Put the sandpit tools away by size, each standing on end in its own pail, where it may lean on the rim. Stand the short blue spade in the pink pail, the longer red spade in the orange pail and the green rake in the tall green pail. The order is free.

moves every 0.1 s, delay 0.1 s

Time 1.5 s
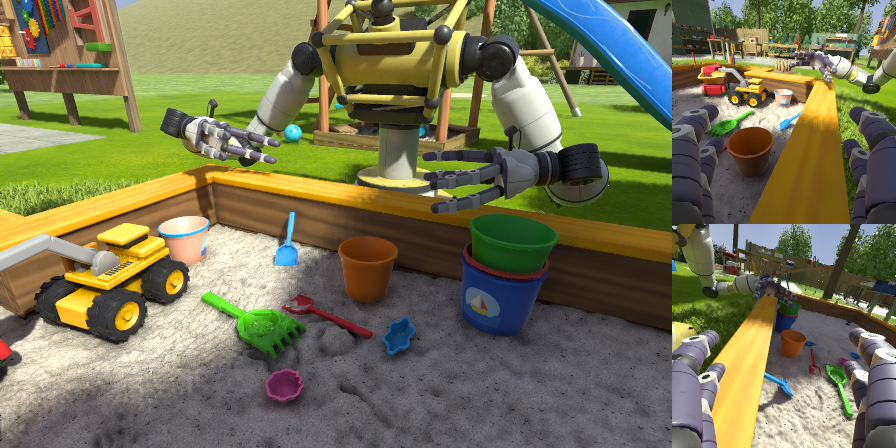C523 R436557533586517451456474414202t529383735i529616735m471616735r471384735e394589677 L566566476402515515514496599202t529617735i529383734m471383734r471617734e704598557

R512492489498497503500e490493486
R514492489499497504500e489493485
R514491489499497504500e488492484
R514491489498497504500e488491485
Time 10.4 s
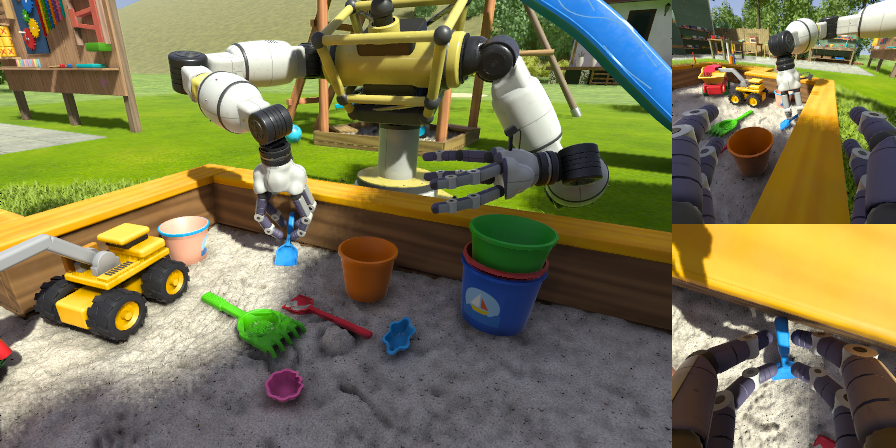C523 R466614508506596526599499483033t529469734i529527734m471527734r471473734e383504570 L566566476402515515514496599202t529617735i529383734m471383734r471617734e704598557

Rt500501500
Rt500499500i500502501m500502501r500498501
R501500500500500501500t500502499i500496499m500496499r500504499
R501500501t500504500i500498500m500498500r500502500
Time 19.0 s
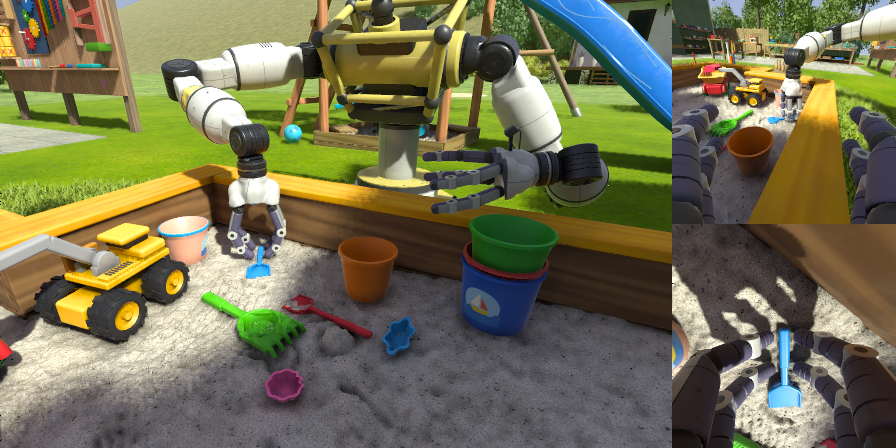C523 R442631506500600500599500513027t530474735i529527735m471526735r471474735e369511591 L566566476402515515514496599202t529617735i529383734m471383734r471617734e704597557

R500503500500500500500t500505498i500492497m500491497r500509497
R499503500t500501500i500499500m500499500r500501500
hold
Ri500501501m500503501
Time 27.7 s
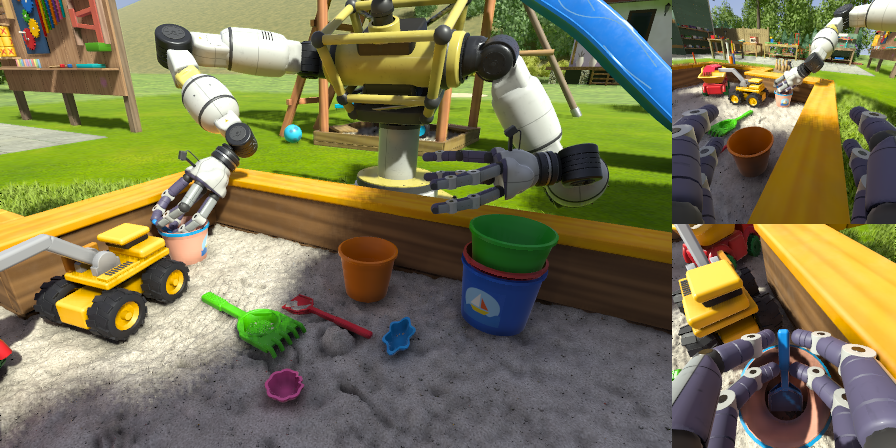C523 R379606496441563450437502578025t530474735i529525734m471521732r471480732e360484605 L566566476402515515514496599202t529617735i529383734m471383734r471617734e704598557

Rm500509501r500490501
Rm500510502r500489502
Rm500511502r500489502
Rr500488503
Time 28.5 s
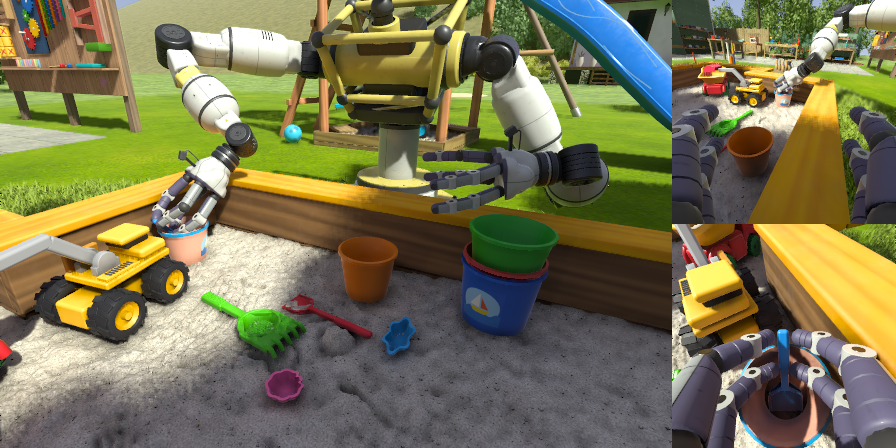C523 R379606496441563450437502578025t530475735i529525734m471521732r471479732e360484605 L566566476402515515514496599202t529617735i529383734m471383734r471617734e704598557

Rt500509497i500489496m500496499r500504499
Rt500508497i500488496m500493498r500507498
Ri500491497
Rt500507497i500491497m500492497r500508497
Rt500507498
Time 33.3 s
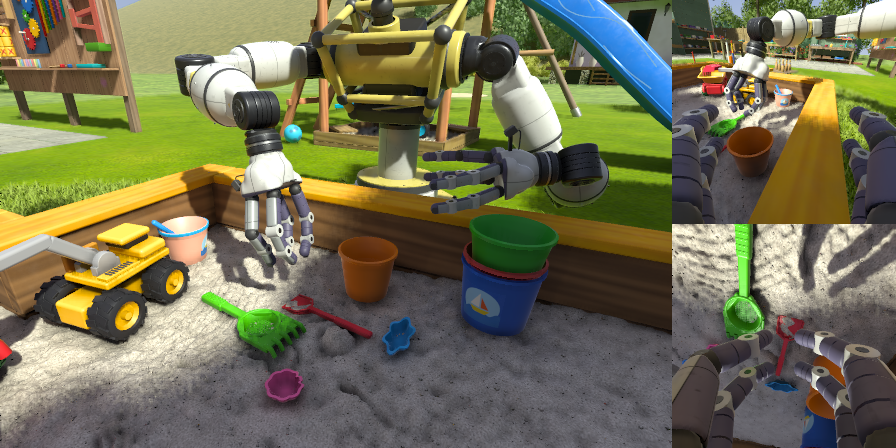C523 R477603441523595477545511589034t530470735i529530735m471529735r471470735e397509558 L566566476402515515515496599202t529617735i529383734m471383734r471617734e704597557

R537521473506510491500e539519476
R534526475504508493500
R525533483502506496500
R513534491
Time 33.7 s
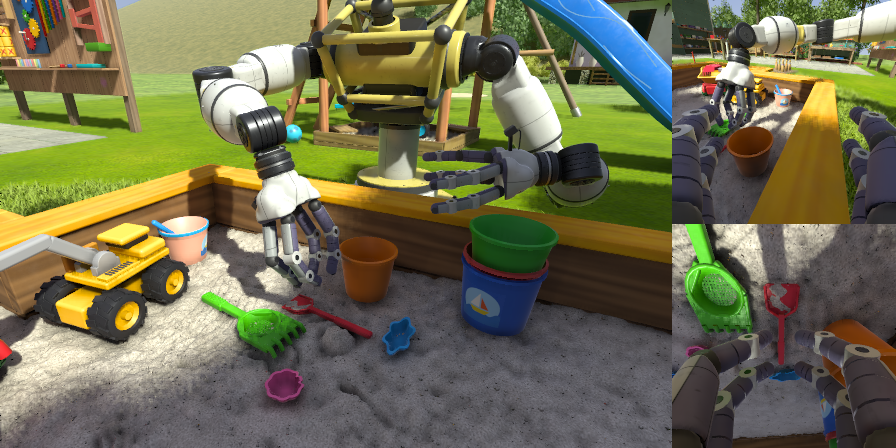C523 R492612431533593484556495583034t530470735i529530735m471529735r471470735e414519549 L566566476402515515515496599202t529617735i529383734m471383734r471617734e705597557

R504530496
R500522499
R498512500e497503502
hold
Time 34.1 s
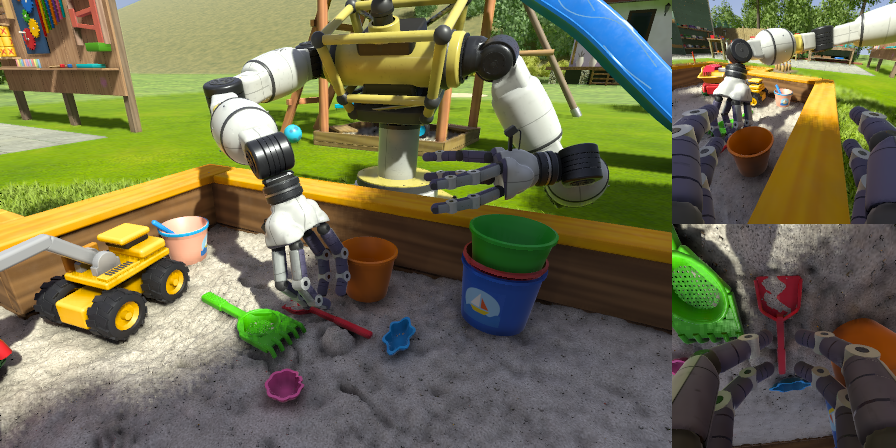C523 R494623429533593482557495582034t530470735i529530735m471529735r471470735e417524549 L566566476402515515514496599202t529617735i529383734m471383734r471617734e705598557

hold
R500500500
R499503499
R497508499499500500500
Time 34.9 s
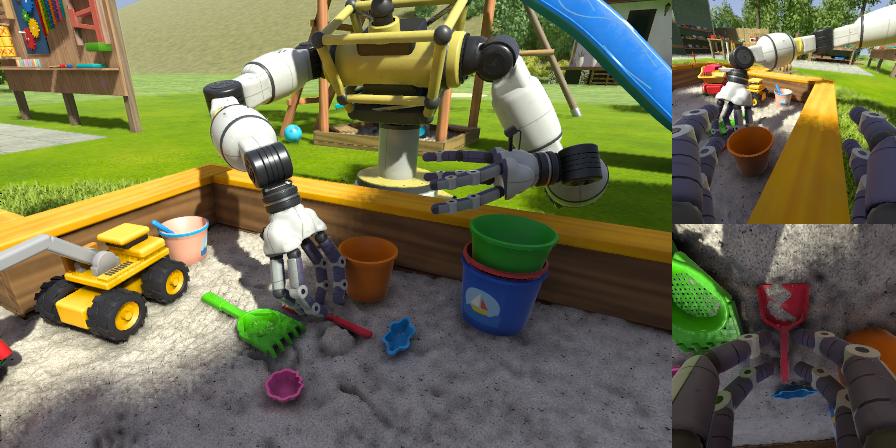C523 R493628429533593481557497582034t530470735i529530735m471529735r471470735e416526550 L566566476402515515514496599202t529617735i529383734m471383734r471617734e704598557

R488501508
R484501511
R480501513e480497512
R479501513e480497512
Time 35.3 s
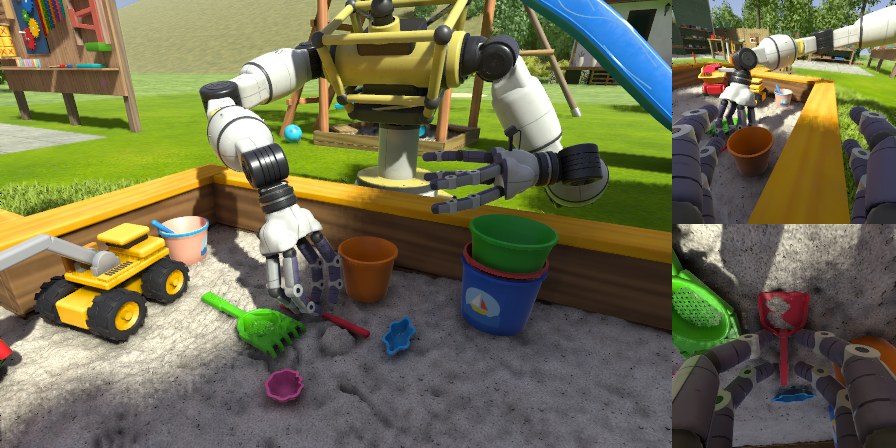C523 R488628433532593480558498582034t529471735i529530735m471529735r471470735e409526554 L566566476402515515514496599202t529617735i529383734m471383734r471617734e704598557

R477500514e479498513
R477501515e479500514
R478500515e480499514
R478501515
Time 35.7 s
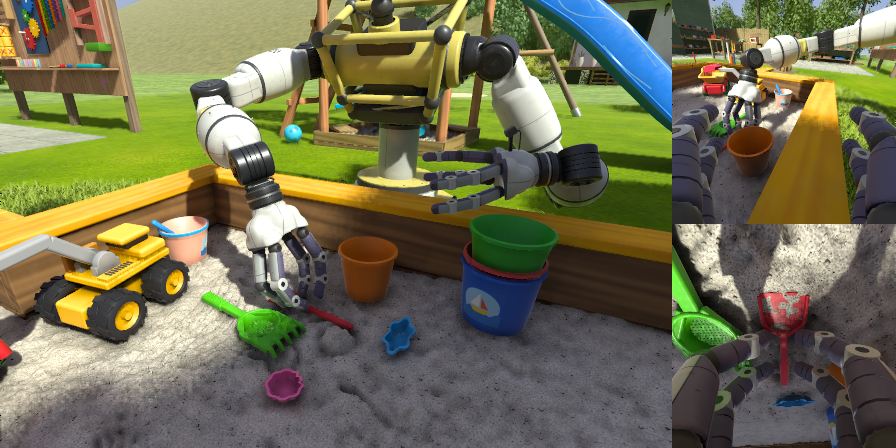C523 R478628439532593480558498582034t529470735i529530735m471529735r471470735e400525560 L566566476402515515514496599202t529617735i529383734m471383734r471617734e704598557

R478501515
R479501514
R481501513
R482501512e486497512
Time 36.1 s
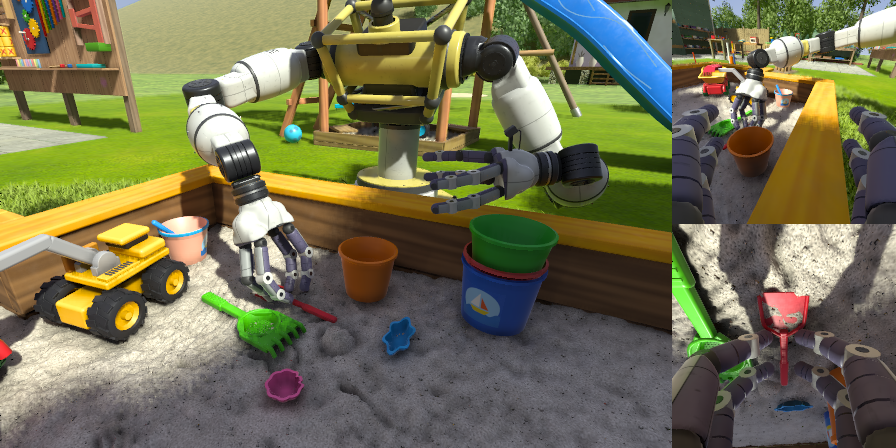C523 R470628445532593480558498582034t529471735i529530735m471529735r471470735e392525567 L566566476402515515514496599202t529617735i529383734m471383734r471617734e704598557

R485501510
R487501508
R496499504502500501500t500497500i500502500m500502500r500498500
R507497496503500503500
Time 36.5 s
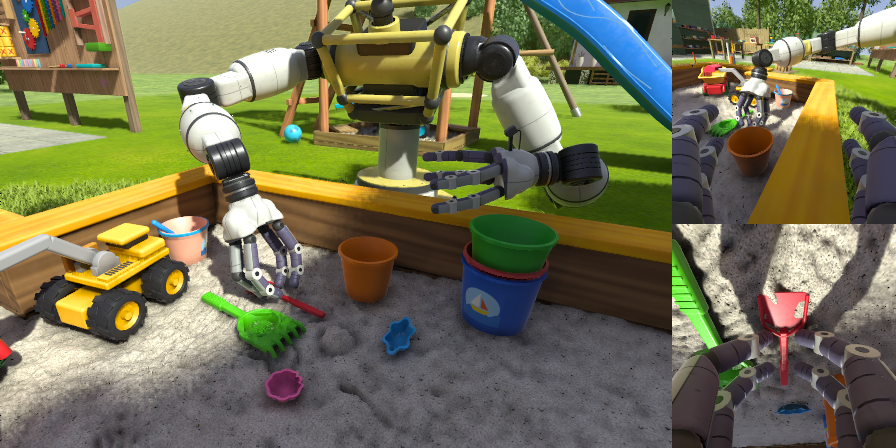C523 R464628449532593480558498582034t529470735i529530735m471529735r471470735e389524570 L566566476402515515514496599202t529617735i529383734m471383734r471617734e704598557

R518495488504500506500m500502500
R525495483506500510500
R528496481507500513500e551480456
R530497479507500515500t500501500e561480454
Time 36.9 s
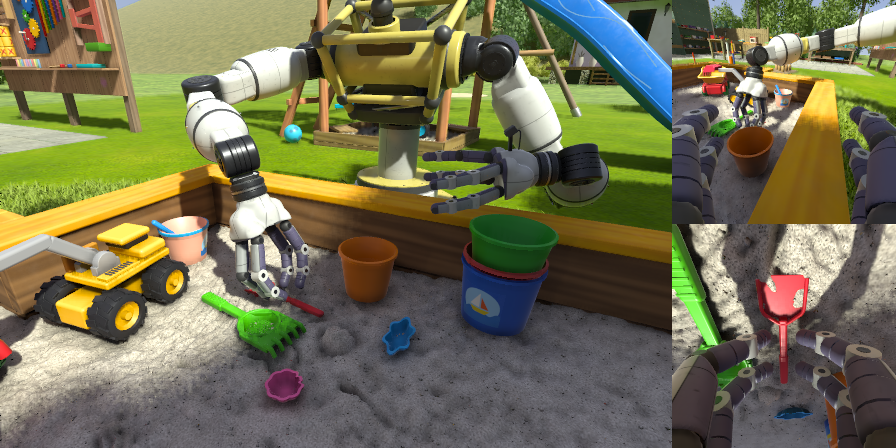C523 R471627444523596487558497582038t529468735i529531735m471531735r471469735e403519556 L566566476402515515515496599202t529617735i529383734m471383734r471617734e704598557

R529499480507500515500e566484458
R527500483506500513500
R524500485504500511500
R520500487502500509500
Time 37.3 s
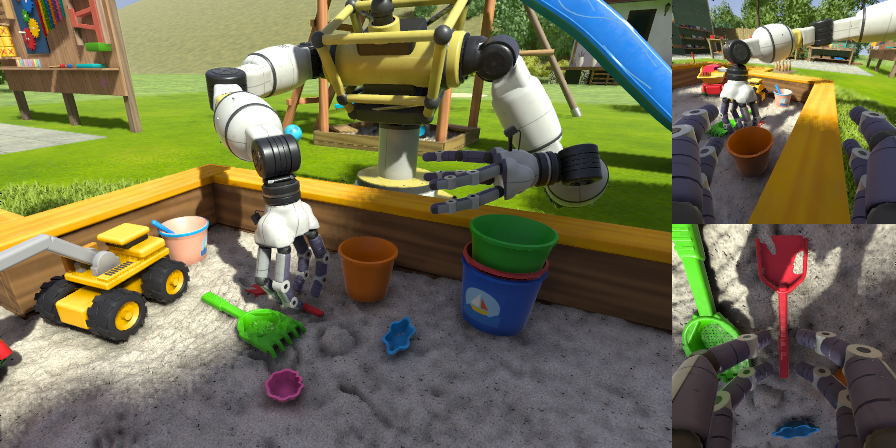C523 R481627437506600498558498581037t529469735i529531735m471532735r471469735e428516542 L566566476402515515515496599202t529617735i529383734m471383734r471617734e704597557

R515500490501500506500
hold
R501499498
hold
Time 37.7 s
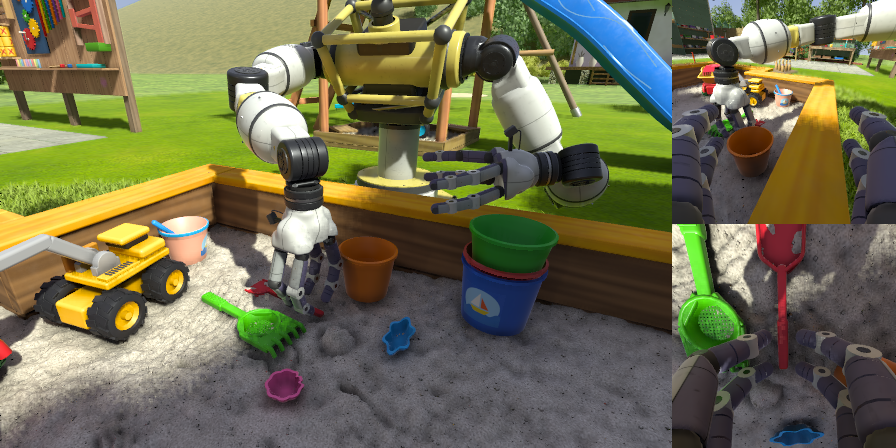C523 R485627434500600500558500581037t529469735i529531735m471532735r471469735e437515538 L566566476402515515514496599202t529617735i529383734m471383734r471617734e704597557

hold
hold
R501503499
R501507499t500505500i500495500m500495500r500505500
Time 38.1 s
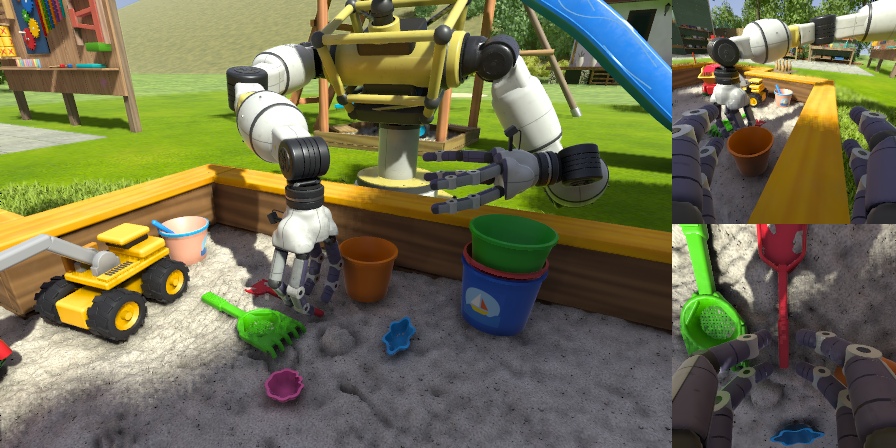C523 R485627434500600499558501581037t529469735i529531735m471532735r471469735e437515538 L566566476402515515514496599202t529617735i529383734m471383734r471617734e704597557

R501510499
R500510500t500505500i500495500m500495500r500505500
R500507500500500500500t500501499i500498499m500498499r500502499
R499505500t500504499i500494498m500494498r500506498
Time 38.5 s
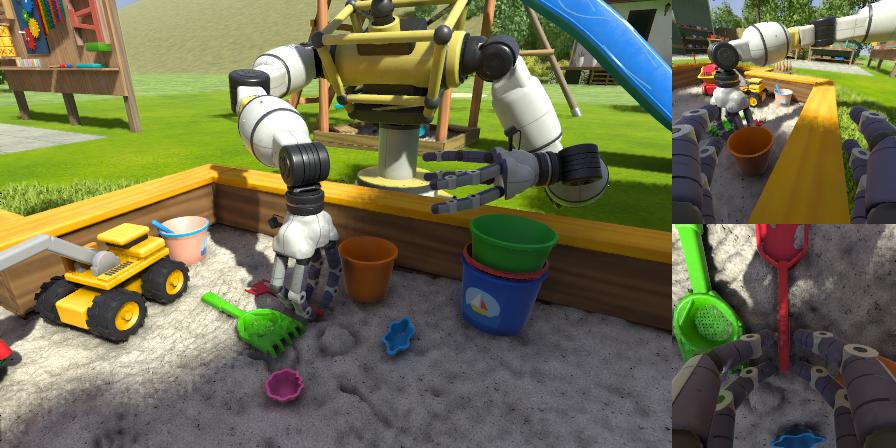C523 R485630434500600500558500582027t529474735i529527735m471527735r471474735e438518538 L566566476402515515514496599202t529617735i529383734m471383734r471617734e704598557

Rt500502499i500497499m500497499r500503499
R500501500t500505499i500493498m500493498r500507498
Rt500502501i500498501m500499501r500501501
Rt500502501i500498501m500499501r500502501
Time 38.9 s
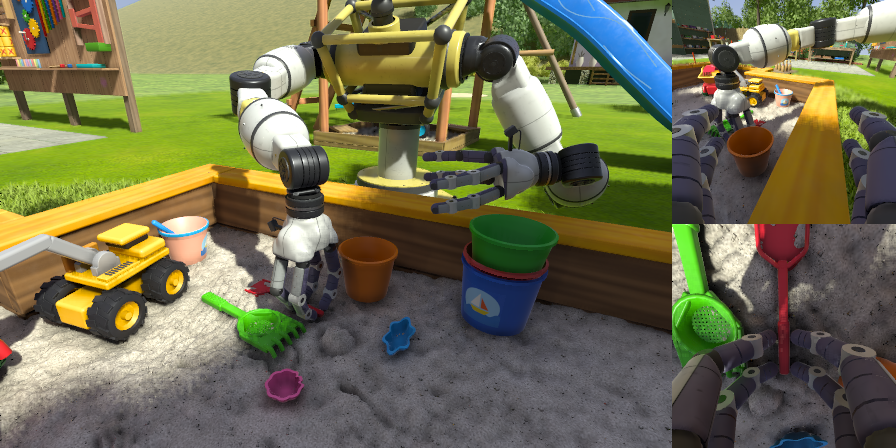C523 R485631434500600500558500581018t529478733i529521733m471521733r471479733e439518538 L566566476402515515514496599202t529617735i529383734m471383734r471617734e704598557

Rt500498501i500502501m500502501r500498501
Rt500502498i500496498m500496498r500504498
Rt500506497i500491496m500491496r500509496
Rt500509497i500487496m500487496r500512496
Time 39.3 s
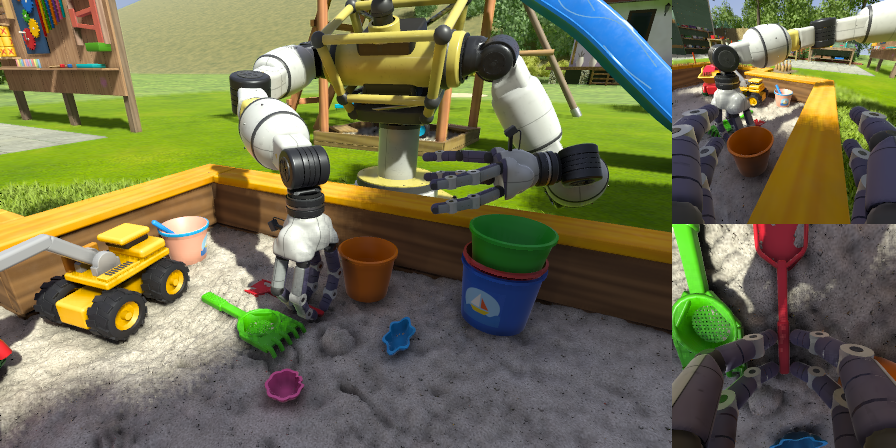C523 R485631434500600500558500581017t529478733i529521733m471521733r471479733e439518538 L566566476402515515514496599202t529617735i529383734m471383734r471617734e704598557

Ri500489497m500489497
hold
hold
R500489500e497491499
R500477500e493484499
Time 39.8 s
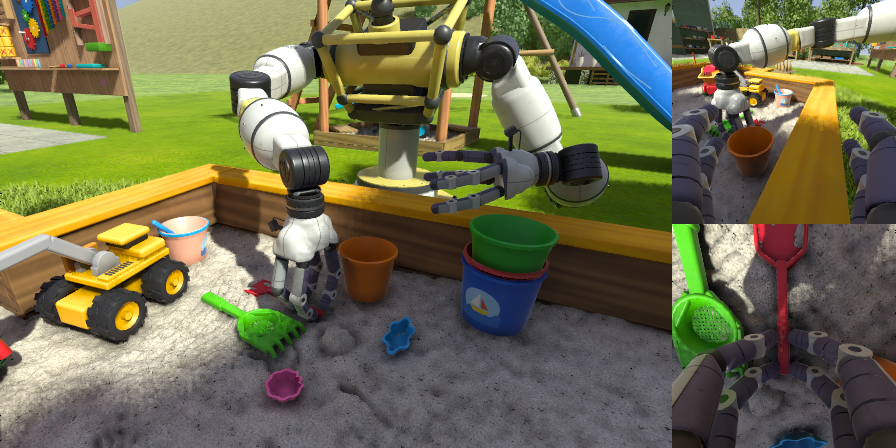C523 R485630434500600500558500581014t529480734i529519734m471520733r471480733e438517538 L566566476402515515514496599202t529617735i529383734m471383734r471617734e704598557

R500462499498502499500e483477502
R502456501496504498500e474474505
R504452502492508498500e464472510
R507453502488511496500e459473514
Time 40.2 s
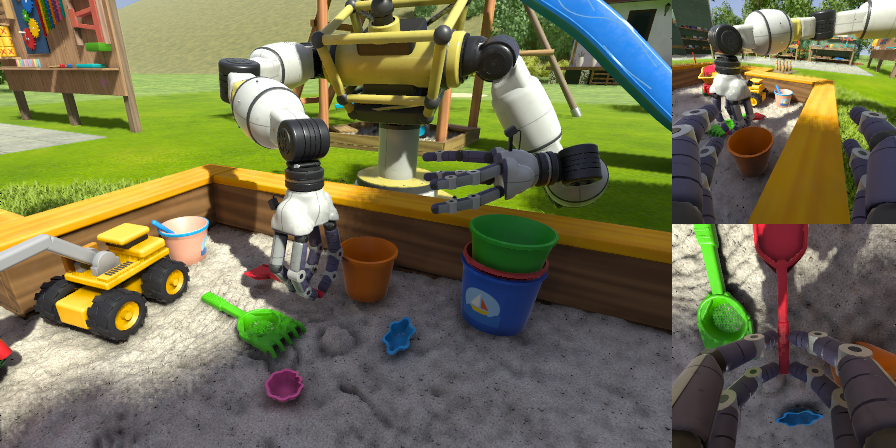C523 R486612434500600491563507577014t529480734i529519734m471520733r471480733e427506541 L566566476402515515514496599202t529617735i529383734m471383734r471617734e704598558

R509457503487512495500e461476516
R511459503487512494500e466479516
R513459504487512492500e468482516
R514460504487511492500e472484515
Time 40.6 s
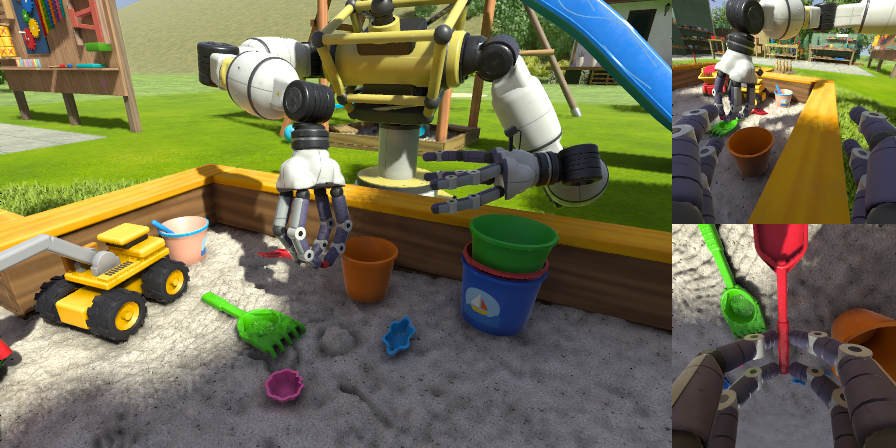C523 R491594434503595470577517562014t529480734i529519734m471520733r471480733e412496547 L566566476402515515514496599202t529617735i529383734m471383734r471617734e704598558

R515460504487511491500e476487514
R516460503487511491500e480489513
R516461502488511490500e483493512
R518463503488511490500e485496510
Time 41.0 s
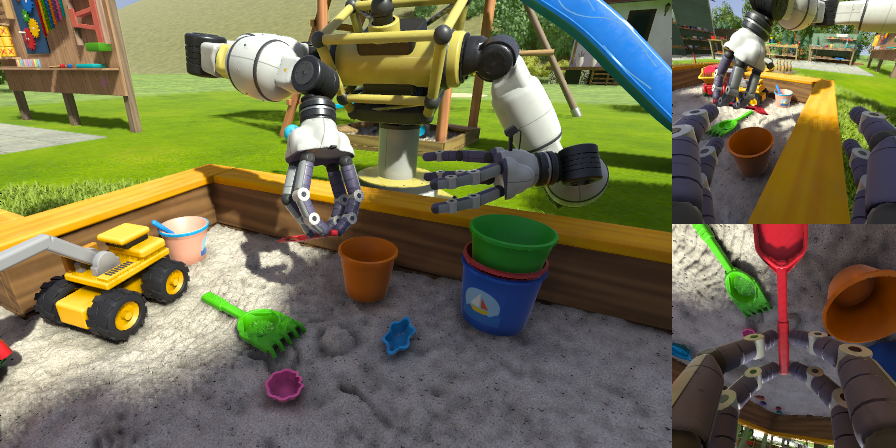C523 R498577434507586450588518544014t529480734i529519734m471520733r471480733e403491553 L566566476402515515514496599202t529617735i529383734m471383734r471617734e704597558

R520464503487510489500e488500508
R522466502487509489500
R526467502486509489500
R531472503487509489500
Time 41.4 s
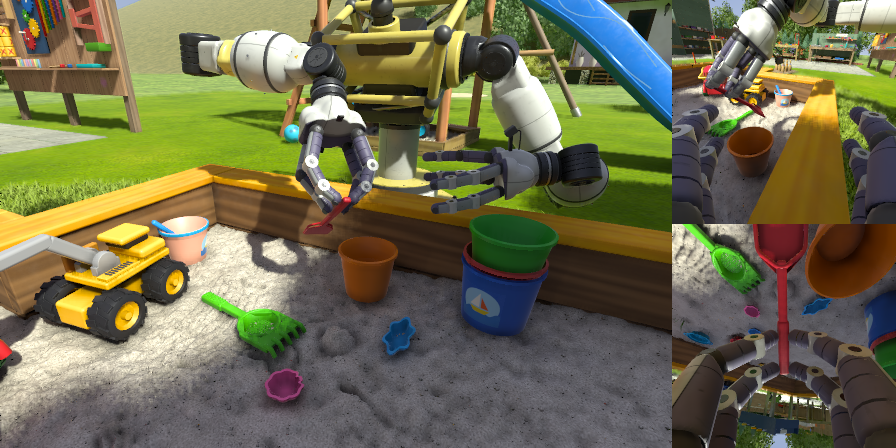C523 R507561434511573433596511527014t529480734i529519734m471520733r471480733e400492555 L566566476402515515514496599202t529617735i529383734m471383734r471617734e704598557

R535484503488508489500
R539494502490506490500
R536503502493503494500e519521488
R529506501496502497500e518514489
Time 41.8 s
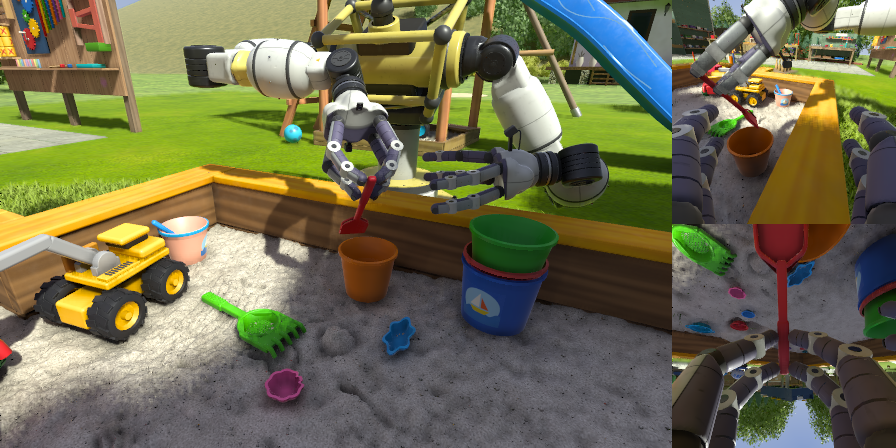C523 R522556435513562423599501517014t529480734i529519734m471520733r471480733e405501552 L566566476402515515514496599202t529617735i529383734m471383734r471617734e704598557

R517505501e512508494
R506503500499500500500e503504499
Re498500501
hold
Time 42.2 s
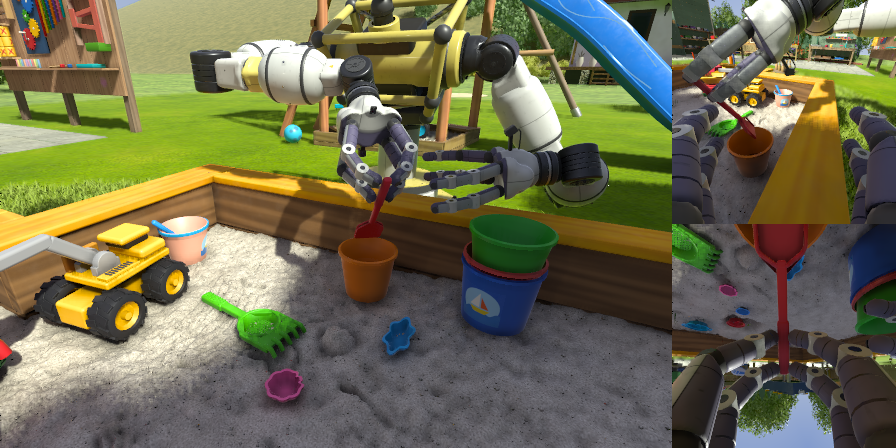C523 R527558435512560421599501516014t529480734i529519734m471520733r471480733e409503550 L566566476402515515514496599202t529617735i529383734m471383734r471617734e704597557

R499502500
R500508500
R500519500
R499529501500500499500
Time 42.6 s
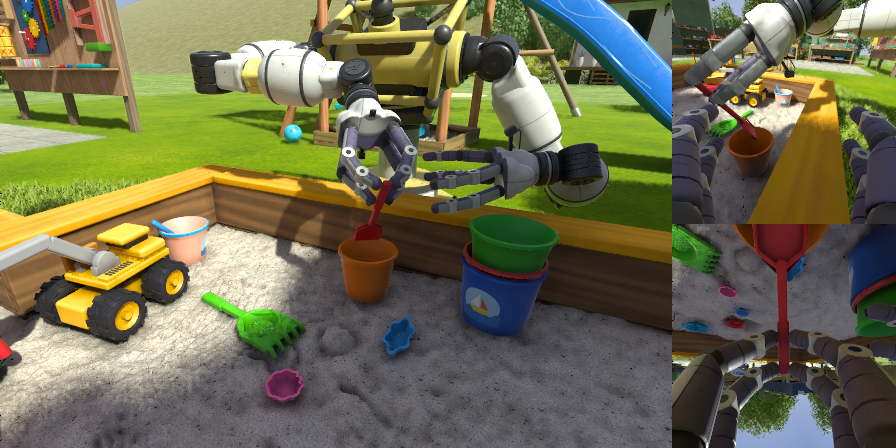C523 R527562435513561421599501516014t529480734i529519734m471520733r471480733e409505550 L566566476402515515514496599202t529617735i529383734m471383734r471617734e705597557

R499534502
R499539503500500499500e499523504
R499541505e500523504
R498539506e500523505
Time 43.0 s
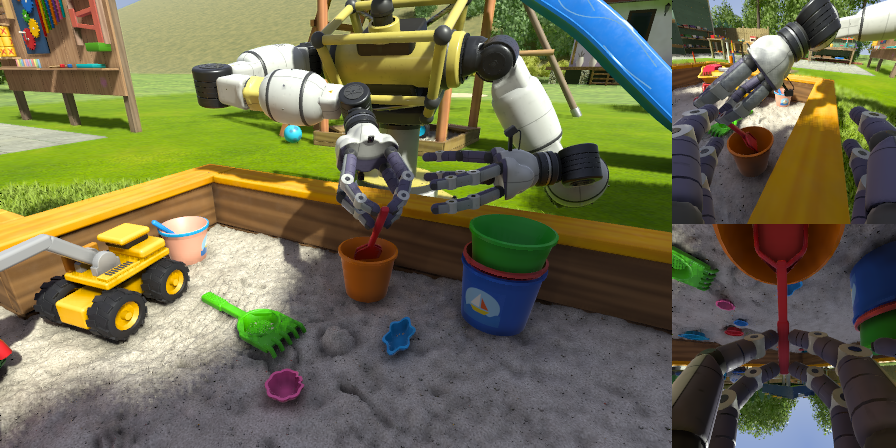C523 R526577436513560421599499516014t529480734i529519734m471520733r471480733e408515551 L566566476402515515514496599202t529617735i529383734m471383734r471617734e705598557

R499538507
R500531506
R499525506
R499519505
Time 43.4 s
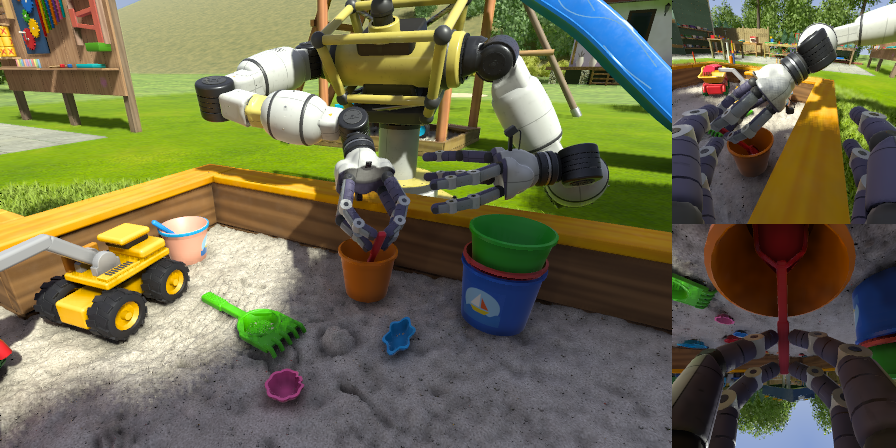C523 R526591439513560421599499516014t529480734i529519734m471520733r471480733e408524554 L566566476402515515514496599202t529617735i529383734m471383734r471617734e705598557

R500513503
R500507501
hold
hold
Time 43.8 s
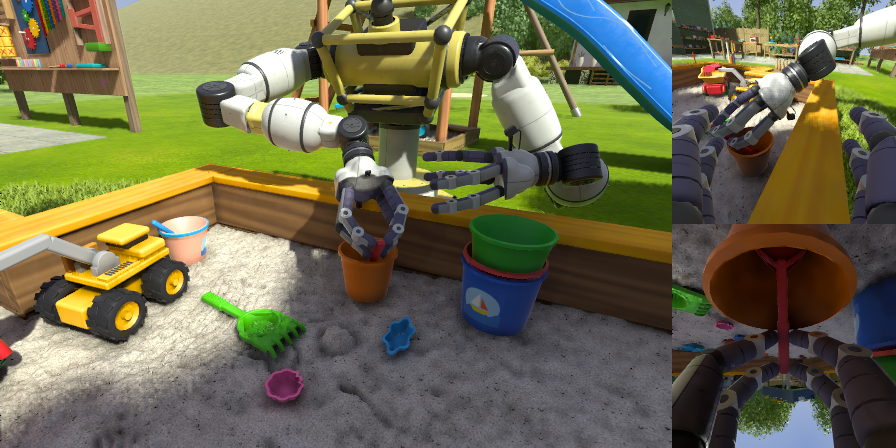C523 R526594439513560421599499516014t529480733i529519733m471520734r471480733e409526555 L566566476402515515514496599202t529617735i529383734m471383734r471617734e705598557

hold
R500500500
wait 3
Rt500504499i500493498m500493498r500506498
Rt500501500i500499500m500499500r500501500
Rt500498500i500502500m500502500r500498500
Rt500496500i500504500m500504500r500496500
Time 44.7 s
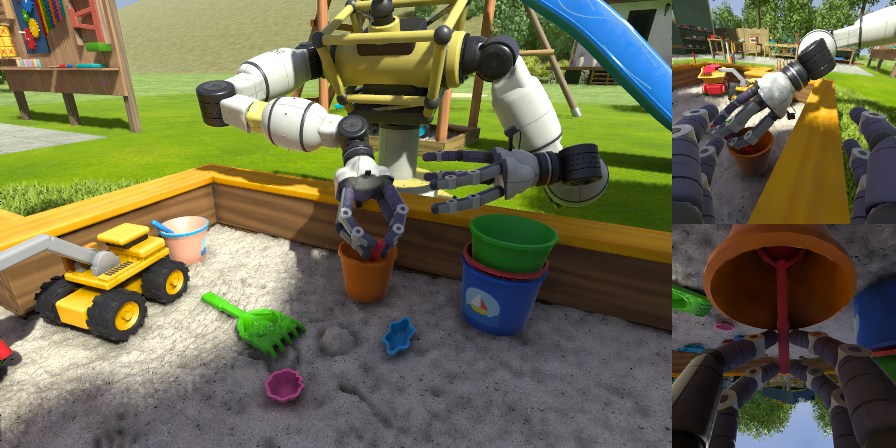C523 R526594439513561422599499516017t529479734i529521734m471521734r471479734e409526554 L566566476402515515514496599202t529617735i529383734m471383734r471617734e704598557

hold
Ri500503500
Rt500499500i500503500m500502500r500498500
Rt500498500m500502500r500498500
Ri500502501
Rr500498501
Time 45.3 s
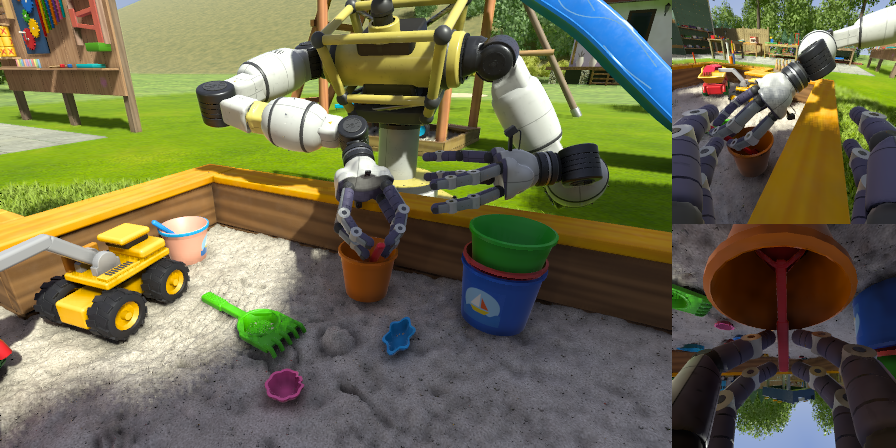C523 R526594439513560421599499516027t529474734i529526735m471526734r471474734e409526554 L566566476402515515514496599202t529617735i529383734m471383734r471617734e704598557

Rt500499501m500501501
hold
Rm500501500
L500495500
L500483500
R500495501 L503473495
R499485505 L512467485499500499500
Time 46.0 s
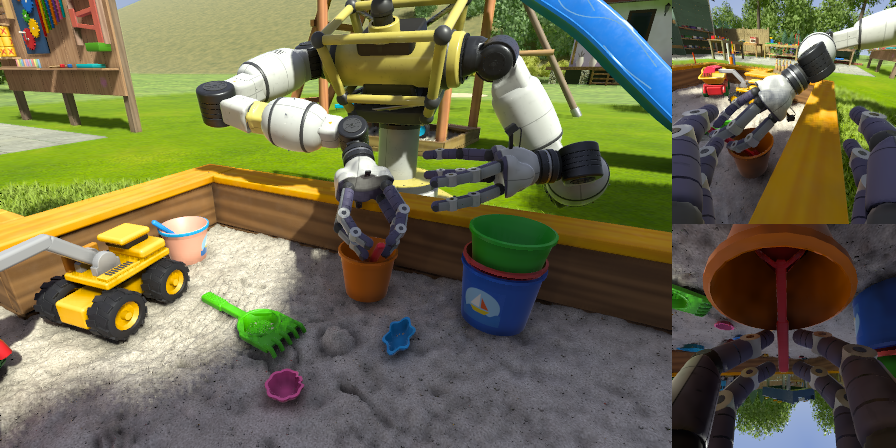C523 R526594439513560421599499516028t529473735i529526735m471527734r471473735e408526554 L566562476402515515514496599202t529617735i529383734m471383734r471617734e706596554

R498472509 L521470473499500496500
R497460512501500502500e493471497 L528475463498499493500
R496452512504499504500e494457494 L531483458496498490500
R494447509507497507500e497444491 L533489456495497487500
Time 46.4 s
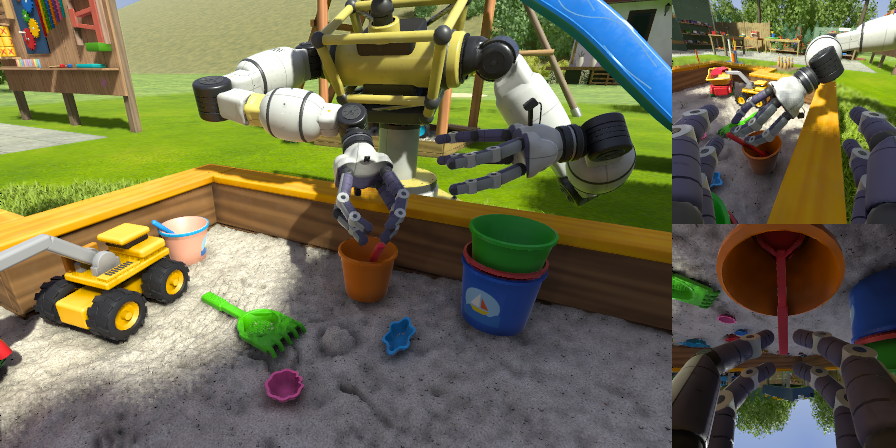C523 R525581444513561422599501516028t529473735i529526735m471527734r471473735e405515554 L575550464404523513513497599202t529617735i529383735m471383735r471617734e714585538

R487450502510496510500t500491500i500510500m500509501r500491500 L532491457494497485500
R477455490512494512500t500479500i500522500m500521501r500479500 L534493456494497484500
R467466478513492512500t500473500i500532500m500531500r500469500 L533493456494496484500
R462482468514491511500t500468500i500536500m500536500r500464500 L532494456494496484500
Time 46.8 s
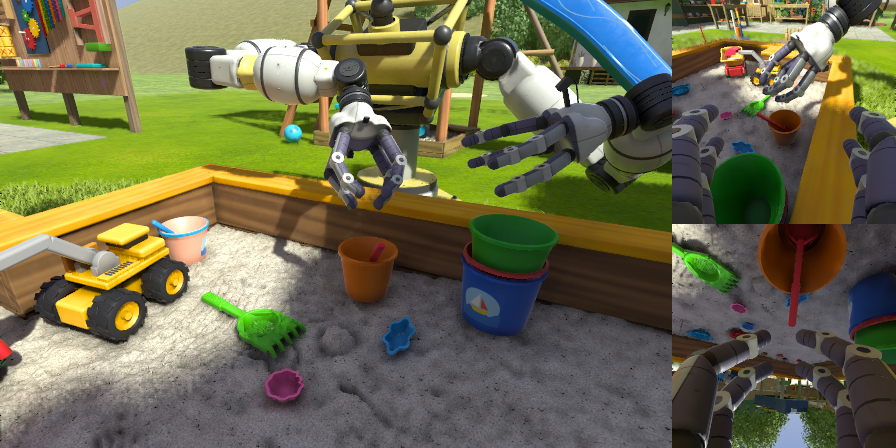C523 R517562443508572431596512524058t529458735i529541735m471540735r471460735e404491552 L589547445410543508510503599202t529617735i529383735m471383735r471617734e724566522

R460495462513490509500t500466499i500534499m500535499r500465499 L532494456494496484500
R461503460511490507500e506488497 L533494457494496484500
R460509459509490506500e508497496 L533494456493495484500e513452477
R461513460508489505500t500497500i500504500r500496500e510506494 L533494456493495484500
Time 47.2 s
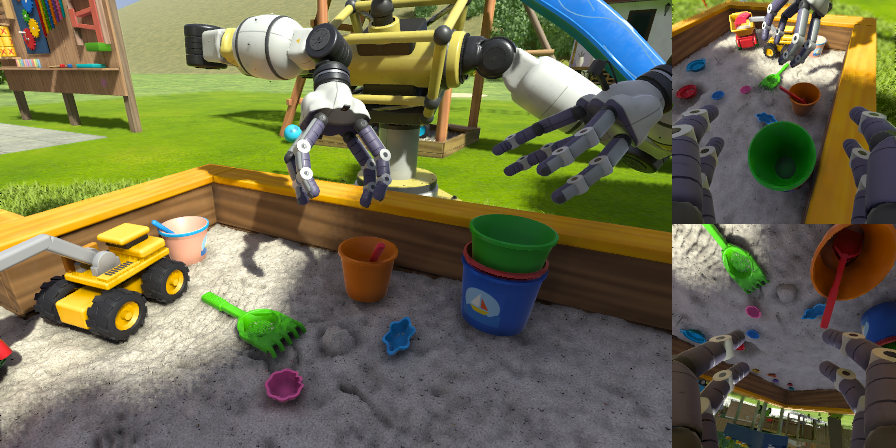C523 R501561428508585448589517542132t529420734i529578734m471579735r471421734e407485551 L604546426421562500508509599202t529617735i529383735m471383735r471617734e730545510

R462521461507489503500e512514492 L533495456493495484500
R466526465506489501500e512519492 L531495458493496485500
R469532469504490501500 L529495460493496486500
R473540473503490500500 L527497463495496489500
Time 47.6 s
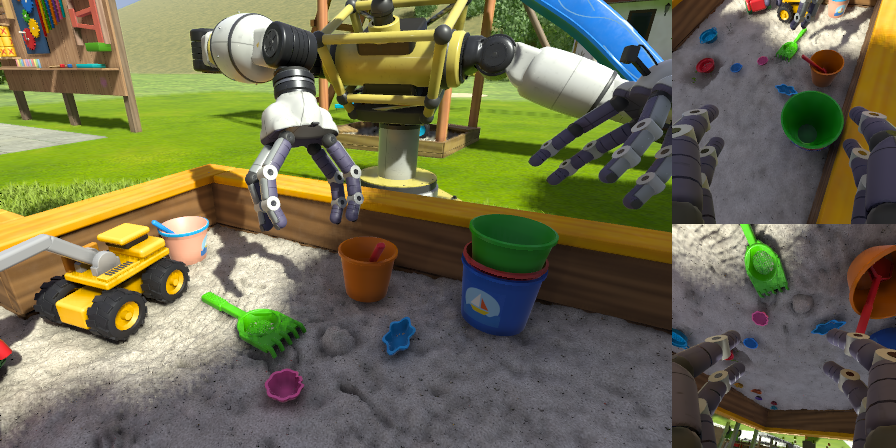C523 R486570414515591462579513560136t529419734i529581734m471581734r471419734e414493546 L617544407436577492506516599202t529617735i529383735m471383735r471617734e733525502

R476546477502489498500 L525496466496497492500
R481553482502488496500 L521498471497498495500
R487557488501489496500e519537495 L514499480
R493558493499491496500e516535498 L507500489498498499500
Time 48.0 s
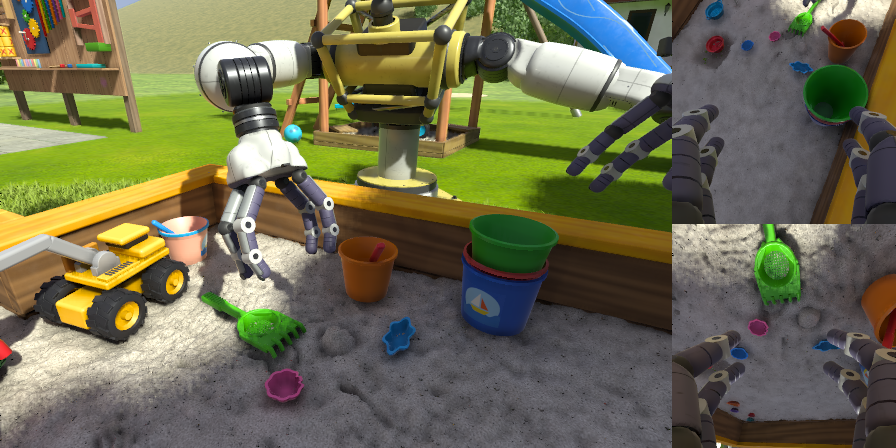C523 R478590406527592473566503575136t529419734i529581734m471581734r471419734e425509542 L628543394445582487506519598202t529617735i529383735m471383735r471617734e730521497

R496556496498493496500e515534500
R498554498498496498500e513531501 L499501500
R499547499498499500500e510525501
R500537500e506519501
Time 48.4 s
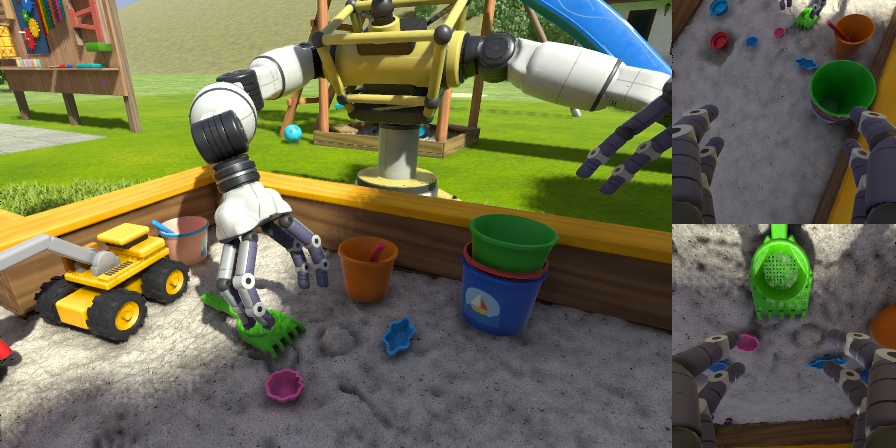C523 R477612405536590476557499582136t529419734i529581734m471581734r471419734e433521541 L629543392445583486505520598202t529617735i529383735m471383735r471617734e731520497

R499526500
R500515500
hold
R500500500500500501500
